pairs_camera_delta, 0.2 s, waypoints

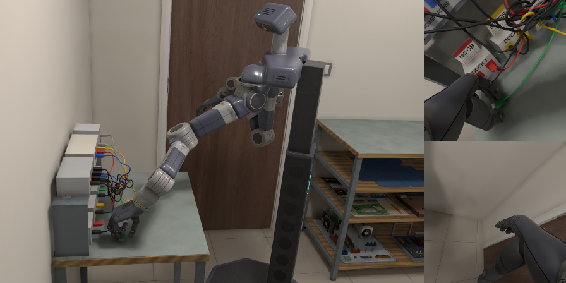R -20 -111 2238, -8 93 36, -95 -18 26, 96, tips 15 -12 123, 21 106 124, 4 106 125, -13 107 122, -28 104 102. L -287 302 1413, -7 92 39, 100 7 2, 24, tips 15 -28 124, 24 -66 125, 7 -67 125, -10 -41 66, -21 -39 60. Base. Camera 834, 8 -93 -36

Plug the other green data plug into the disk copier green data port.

R: position x=+0 y=+0 z=-1 rotation rx=-0.1 ry=+0.0 rz=+0.0 | L: position x=+3 y=+0 z=+1 rotation rx=+0.1 ry=+0.1 rz=-0.1 grip=-1 thumb thumb_x=+0 thumb_y=+0 thumb_z=+0 index index_x=+0 index_y=+0 index_z=+0 middle middle_x=-1 middle_y=-1 middle_z=+0 ring ring_x=+0 ring_y=+0 ring_z=+0 little little_x=+0 little_y=+0 little_z=+0
